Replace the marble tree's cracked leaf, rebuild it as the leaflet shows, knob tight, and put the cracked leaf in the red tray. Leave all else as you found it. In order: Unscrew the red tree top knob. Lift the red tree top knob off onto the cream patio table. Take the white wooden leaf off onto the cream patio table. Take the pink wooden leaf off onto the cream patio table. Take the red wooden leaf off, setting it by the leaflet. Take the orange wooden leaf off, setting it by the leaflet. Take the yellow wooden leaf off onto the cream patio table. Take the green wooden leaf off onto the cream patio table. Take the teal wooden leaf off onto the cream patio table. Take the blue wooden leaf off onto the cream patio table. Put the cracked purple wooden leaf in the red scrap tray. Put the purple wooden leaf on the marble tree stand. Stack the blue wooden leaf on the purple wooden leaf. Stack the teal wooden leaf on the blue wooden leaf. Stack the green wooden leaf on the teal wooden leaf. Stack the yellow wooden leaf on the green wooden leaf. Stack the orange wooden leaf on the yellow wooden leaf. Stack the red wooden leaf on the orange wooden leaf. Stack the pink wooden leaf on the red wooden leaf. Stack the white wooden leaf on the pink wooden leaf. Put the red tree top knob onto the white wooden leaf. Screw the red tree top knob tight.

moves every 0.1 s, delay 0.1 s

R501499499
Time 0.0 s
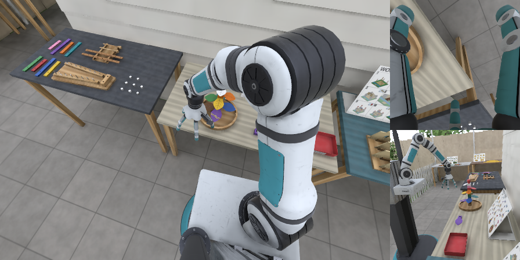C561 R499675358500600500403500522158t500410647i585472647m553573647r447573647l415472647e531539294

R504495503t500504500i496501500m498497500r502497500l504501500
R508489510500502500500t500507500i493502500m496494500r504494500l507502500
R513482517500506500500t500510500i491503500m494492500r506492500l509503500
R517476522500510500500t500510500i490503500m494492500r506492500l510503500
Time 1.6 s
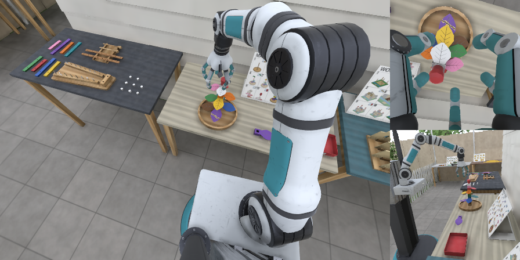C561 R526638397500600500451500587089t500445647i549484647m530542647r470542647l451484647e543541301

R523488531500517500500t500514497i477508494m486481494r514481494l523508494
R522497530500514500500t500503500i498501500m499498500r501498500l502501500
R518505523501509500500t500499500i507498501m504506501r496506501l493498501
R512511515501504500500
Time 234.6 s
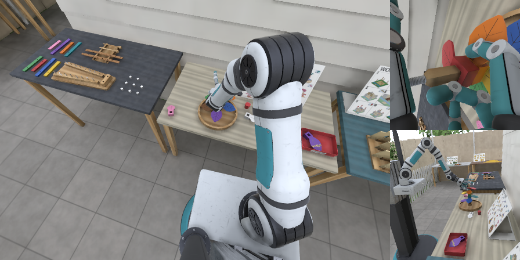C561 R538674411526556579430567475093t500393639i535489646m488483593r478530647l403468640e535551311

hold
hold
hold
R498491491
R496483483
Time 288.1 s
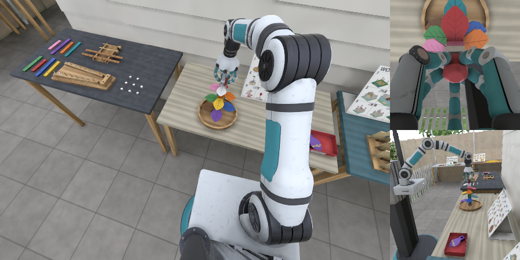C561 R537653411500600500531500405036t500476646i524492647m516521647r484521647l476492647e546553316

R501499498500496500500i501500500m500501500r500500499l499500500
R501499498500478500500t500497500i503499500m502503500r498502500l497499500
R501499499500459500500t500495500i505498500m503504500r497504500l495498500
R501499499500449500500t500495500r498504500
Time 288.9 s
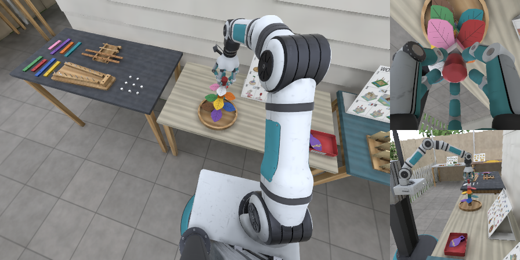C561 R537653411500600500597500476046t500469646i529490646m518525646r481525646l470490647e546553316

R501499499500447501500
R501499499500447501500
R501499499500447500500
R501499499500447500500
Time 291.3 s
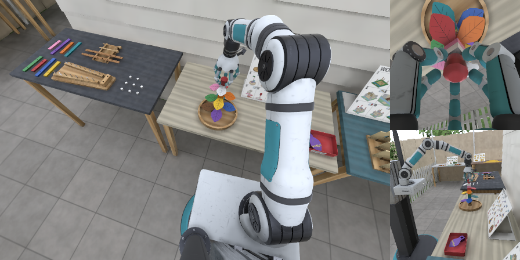C561 R537653411501600500479500402046t500469646i529490646m518525646r481525647l470490647e546553316

hold
hold
hold
Rt500504500i497501500m498497500r502497500l503501500
Rt500507500i496502500m497496500r504494500l507502500
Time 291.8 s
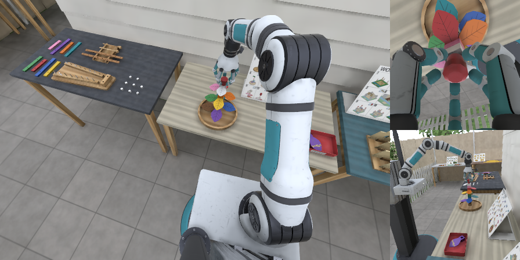C561 R537653411500600500487500401046t500469646i529490646m518525646r481525647l470490647e546553316

Rt500505500i496502500r506492500l505502500
Rt500505500i495502500m497496500r503496500l505502500
Rt500504500i495501500m499500500r500500499l505502500
R501499499501504500500t500500499i495501500r500501499
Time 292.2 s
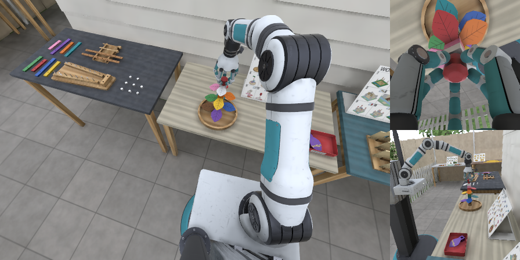C561 R537653411500600500487500401036t500475647i525492647m516522647r485521648l476492647e546553316

R501499499500522500500t500504498i494502497m495494497r506492496l506502497
R501499498500541500500t500509495i488504493m491487493r511485493l513504493
R501499498500551500500t500513494i483506490m488483490r513481490l518505489
R501499499500553500500r512483490
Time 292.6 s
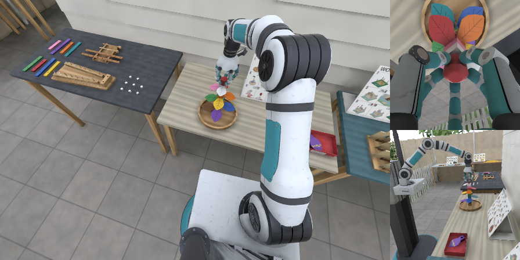C561 R537653411500600500457500410034t500476646i523492647m515521647r485520647l477493647e546553316

R501499499500553500500
R501498499500553500500i483507491m488486491l516506491
R500498499500553500500
R500498499500553500500
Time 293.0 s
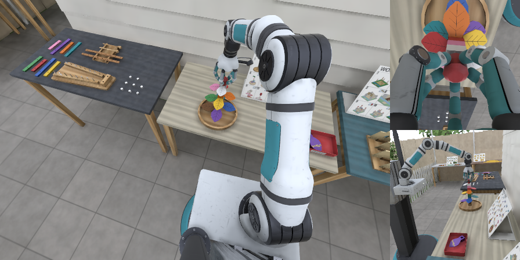C561 R537653411500600500405500468033t500477646i523492646m516520646r486520647l478493646e546553316

R500498499500553500500
R500498499500553500500
R500498499500553500500
R500498499500553500500i483508490m487486491r511484491l516505491
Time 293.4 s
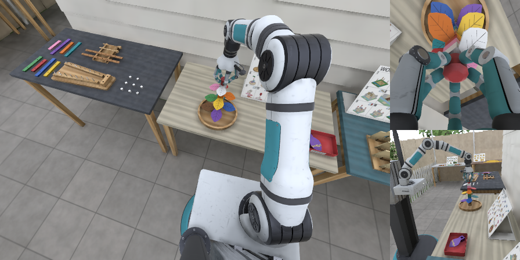C561 R537654411500600500411500545032t500476646i523492646m516520646r486519646l478493646e546553316

R500498499500553500500
R500498500500553500500
R500498500501553500500
R501498500501554500500
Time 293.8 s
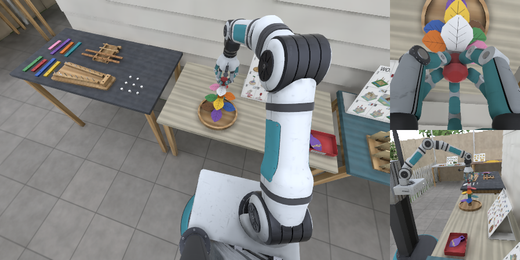C561 R537654410500600499469501595032t500476646i523492646m515520646r485519646l478492646e546553316

R501499499500554500500
R501499500500553500500i484508491r513486491l517507491
R501498500500553500500
R501498500501553500500
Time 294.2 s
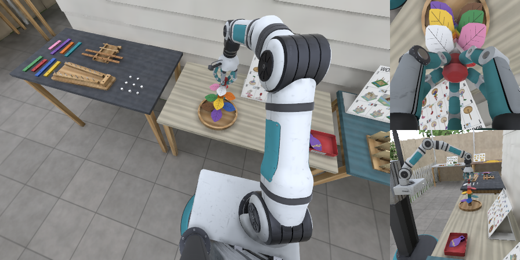C561 R537654411500600500547500588032t500476646i523492646m515520646r485519647l478492646e546553316

R501498500501553500500
R501498500501553500500
R501498500501553500500
R501498500501553500500
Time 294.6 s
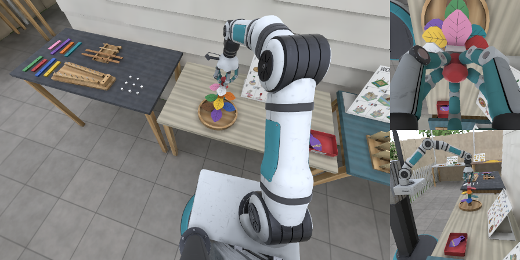C561 R537654411501600500596500529032t500476646i523492646m515520646r485519647l477492646e546553316

R501498500501553501500
R502498500501553501500
R502498499500553500500
R501498499500553500500
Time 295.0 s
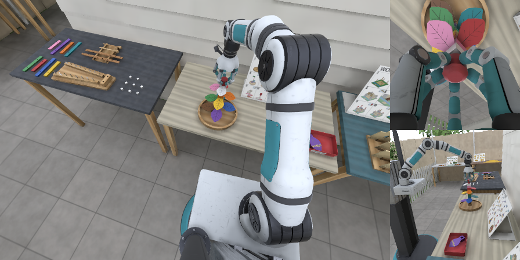C561 R537654411500600500588500452032t500477646i523493646m515520646r485519647l477492646e546553316

R501498499500553500500
R502498499501540500500
R501498499501518500500
hold
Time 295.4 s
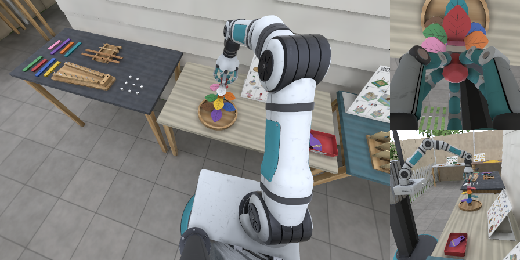C561 R537654411500600500534500406032t500477646i523493646m515520646r485519647l477492646e546553316

R501498499500500500500
hold
Rt500511495i485508491m489486491r513486491l516506491
Rt500505497i492504496m494493496r506493496l508503496
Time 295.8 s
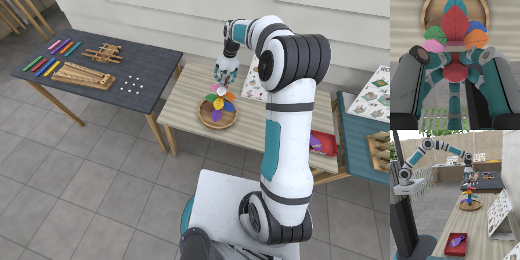C561 R537654411500600500531500405033t500476646i523493646m515520646r485520647l477492646e546553316

Rt500499500i500499500m500500501r500499500l500500501
Rm500501500r500501500l499500500
Ri501500500
R501499499500499500500t500499500m500500499r500500499l500500499
Ri502500499m501501499r500501499l499500499
R501499499500486500500t500495499i504499499m503504499r497504499l495498499
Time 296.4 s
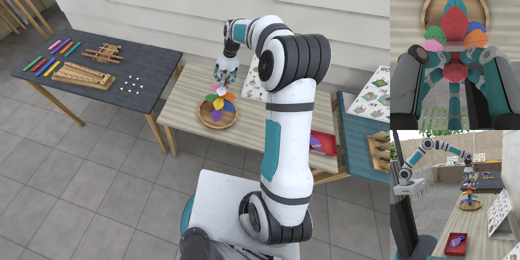C561 R537653411500600500531500405037t500475646i525492647m516522647r483521647l475492647e546553316

R501499499500466500500t500495500i505499500m503504500r497505500l494498500
R501499498500452500500m502502500r498504500l496499500
R500499498501448500500i502499501r500501501
R500499499501447500500r501500500
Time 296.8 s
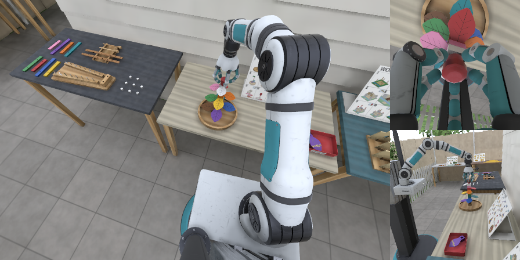C561 R537654411500600499568500427046t500470646i529491646m518525646r481525647l471490646e546553316

R501499499500447500500
R501499498499447500500
R501499498500447500500
R501499499500447500500
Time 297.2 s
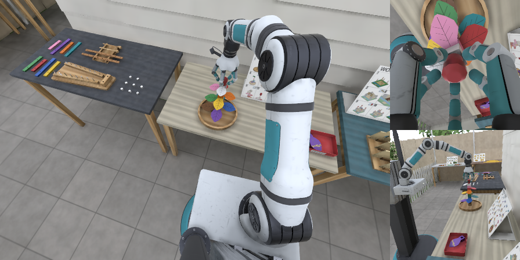C561 R537654411500600500600500497046t500469646i530490647m518525646r482525647l470490646e546553316

R501499499500447500500
R501499499500447500500
R501498499500447500500
R501498498500447500500
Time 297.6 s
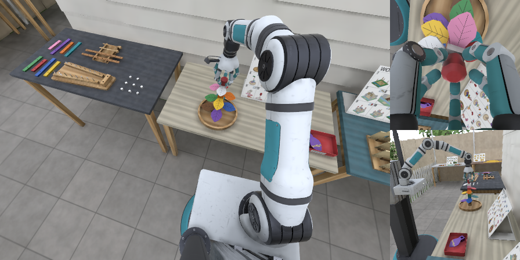C561 R537654411500600500572500570046t500469646i530490647m518525646r482525647l470490646e546553316

R501499498500447500500
R501499499500447500500
R501499499500447500500
R500499499500447500500
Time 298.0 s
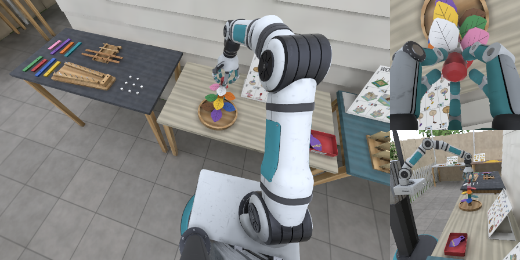C561 R537654411500600500501500600046t500469646i530490647m518525646r482525647l470490646e546553316

R500499498500447500500
R501499498500447500500
R501499499500447500500
R501499499500447500500
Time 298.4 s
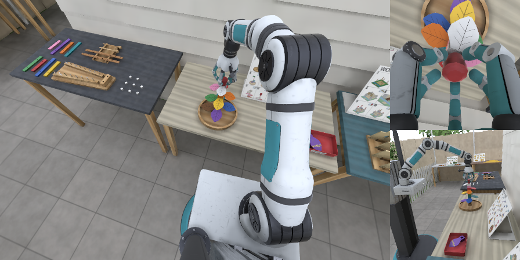C561 R537654411500600500429500571046t500469646i530490647m518525646r482525647l470490646e546553316

R500499499500447500500
R501498498500461500500
R501498498500482500500
R501499499
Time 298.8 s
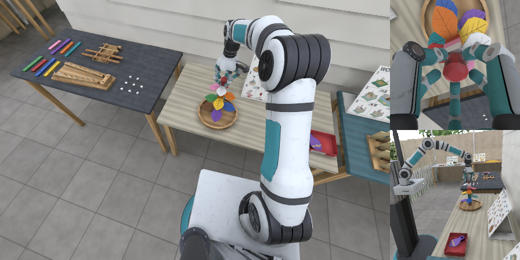C561 R537654411500600500400500507046t500469646i530490647m518525646r482525647l470490646e546553316

hold
hold
Rt500503500i496501500m498498500r502497500l503501500
Rt500507500i495502500m496495500r503496500l506502500
R501498498500501500500t500505500i495502500m494492500r503496500l509503500
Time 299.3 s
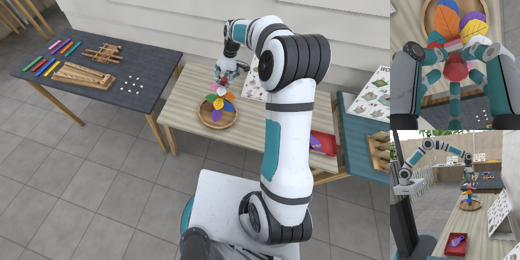C561 R537654411500600500400500503045t500470646i529490647m518525646r482525647l471490646e546553316

Rt500504500i495502500m497496500r503496500l504502500
Rt500499500i495502500m500501500r503496500l505502500
Rt500501500i498501499m499498499r501499499l502501499
R501499499500513500500t500506497i492503496m494491496r505494496l509503496
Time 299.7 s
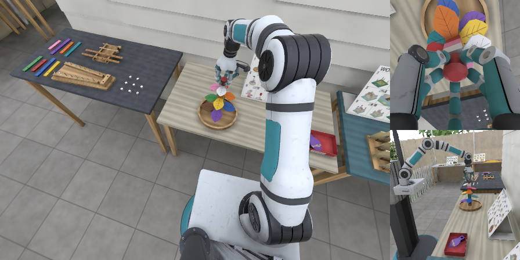C561 R537653411500600500400500504036t500474647i525492648m515522647r485521647l476492647e546553316

R500500499500532500500t500511495i485505492m490485492r509488492l515505492
R500499499501544500500t500511494i484506491m489485491r509487492l516505491
R501499499501548500500t500512495i483507491m488485491r509486492l518505491
R501498499500549500500i482507491m488485491r509486492l518505491
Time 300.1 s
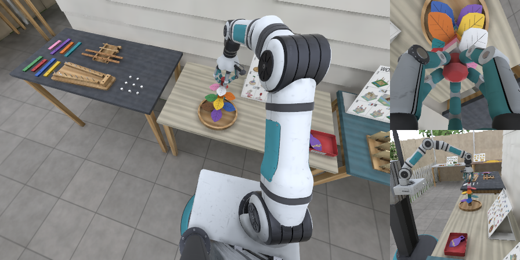C561 R537654411500600500409500542033t500476646i524491647m515520646r486520646l477493646e546553316

R501498499500549500500t500512495
R500498499500549500500
R500498499500549500500
R501498499500549500500
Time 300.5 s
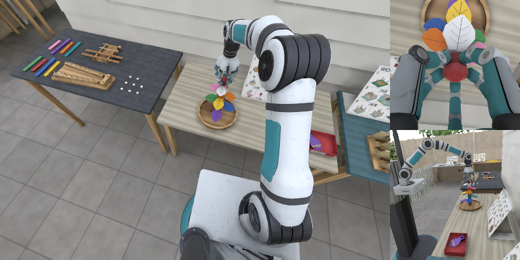C561 R537654411500600500461500592032t500476646i523492647m514520646r486519646l477493646e546553316

R501498499501548500500
R501498499501548500500
R501498499501549500500
R501498500500549500500
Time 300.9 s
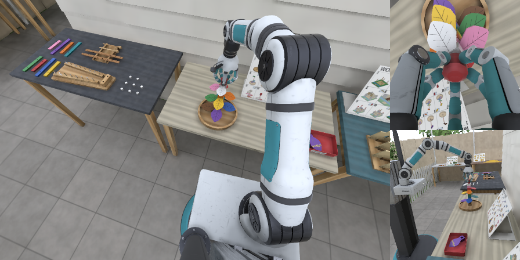C561 R537654411500600500532500595032t500476646i523492647m514519646r486519646l477493646e546553316

R500498500500549500500
R501498500501543500500
R501499499501532500500
R501499499500525500500t500512494i483509491m487486491r508486492l519504490
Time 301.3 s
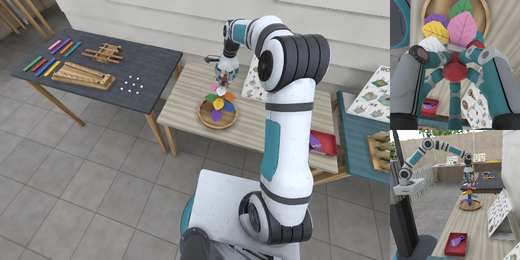C561 R537654411500600500585500552032t500476646i523491647m515519646r486520646l477493646e546553316

R501498499500524500500
R501498499500524500500
R501498499500523500500
R502498499500523500500i484511490m485487490r506485492l519501490
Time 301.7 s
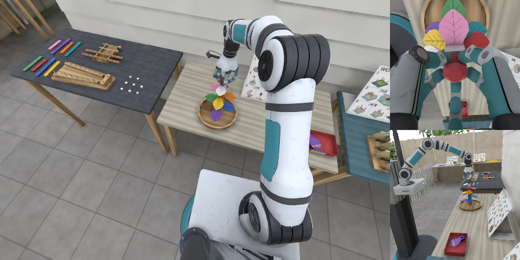C561 R537654411500600500598500518032t500476646i523490647m516519646r488520646l477494646e546553316

R502498499501524500500
R502498498501518500500i485512490m484488490r505484492l520499490
R501498498500509500500
hold
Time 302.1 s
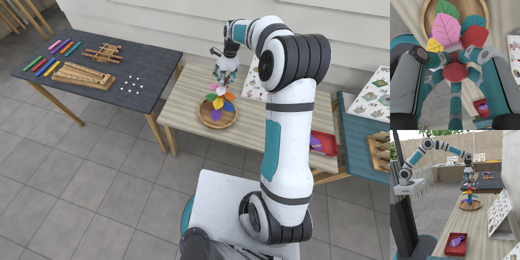C561 R537654411500600500599500488032t500476646i523490646m516518646r488520646l477494646e546553316

Rt500512494i485513491m483488490r504483492l520499490
hold
hold
Ri486513491m483489490l520498490
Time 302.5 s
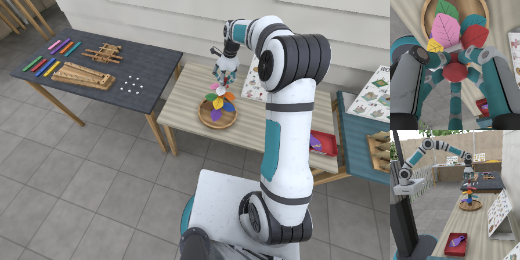C561 R537654411500600500599500486032t500476646i523491646m515519646r487520646l477494646e546553316

R501498497
hold
hold
Ri485508492m486487491r506485493l519500491
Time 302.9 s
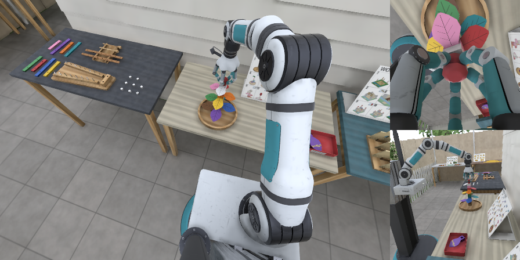C561 R537654410500600500599500486032t500476646i523493646m514519646r486520646l477493646e546553316

Rt500506497i493505496m492494496r502492497l510499496
Rt500499500i500499500m499500500r500499500l501500500
Ri501500500m500501500r499500500l499500500
R500498498m500501500r499500500
Rt500500499i500501499r499501499l499499499
Rt500499499i501500499m500501499
Rt500495500i505498499m503504499r497504499l495498500
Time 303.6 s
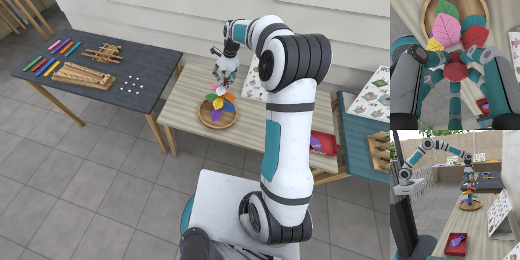C561 R537654410500600500599500485036t500474646i525492647m516521647r485521647l475493647e546553316

Rt500492501i508497500m504507499r495506500l493497500
Ri506498501r496505501
Rm502504500l496498500
hold
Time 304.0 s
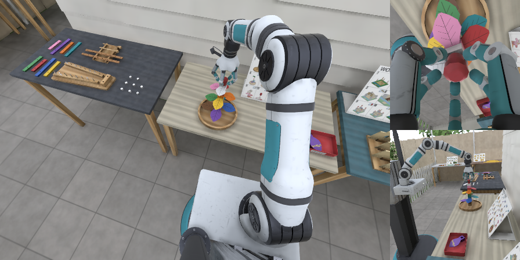C561 R537654410500600500599500485049t500467647i531490646m520526646r481526646l470490646e546553316

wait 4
R501499499
hold
hold
R501490499t500498500i502499500m501501500r498502500l498499500
R501480499t500494500i505498500m503504500r496505500l494498500
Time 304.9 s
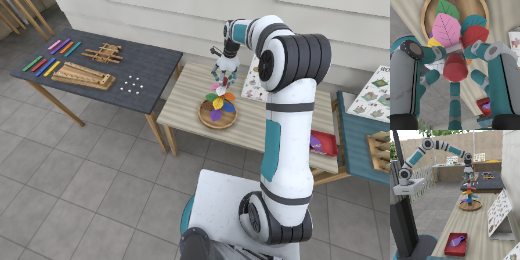C561 R537653410500600500599500485052t500466647i532490647m520528646r481527647l468490646e546553316

R501469499t500491500i508497500m505507500r494507500l491497500
R504464496t500490500i510497500m506509500r494509500l490497500
R514467485t500489500i511496500m507510500r493509500l489497500
R526475473t500489500i512496500m507510500r493510500l489496500
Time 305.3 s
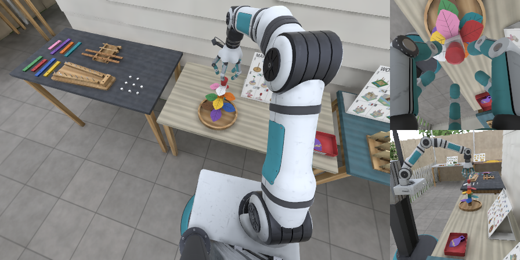C561 R539640410500600500599500485071t500456647i541487647m525535646r475535647l459487646e547550312

R534483466t500489500i512496500m507510500r493510500l488496500
R537490464t500491500i509497500m506508500r494508500l491497500
R536495465
R534496465
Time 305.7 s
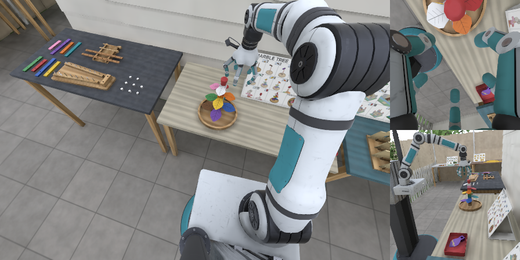C561 R553634396500600501599500485097t500443647i553483647m533546646r467545647l447483646e551540300

R531497469
R527498473
R520499480
R514499485
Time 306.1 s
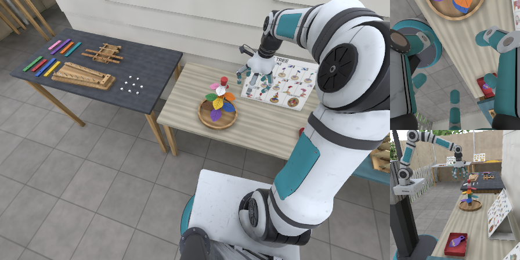C561 R565634384500600500599500485100t500442647i555482647m534547646r466547647l445482646e555534290

R508499492
hold
hold
hold
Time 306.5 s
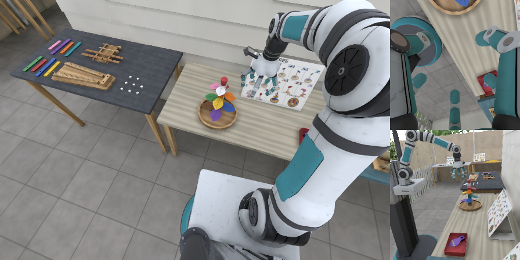C561 R568634381500600500599500485100t500442647i555482647m534547646r466547647l445482646e556533287

R500499498
hold
hold
hold
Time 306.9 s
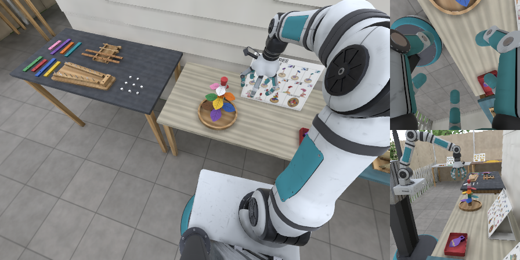C561 R567634381500600500599500485100t500442647i555482647m534547646r466547647l445482646e556533287

hold
hold
hold
hold
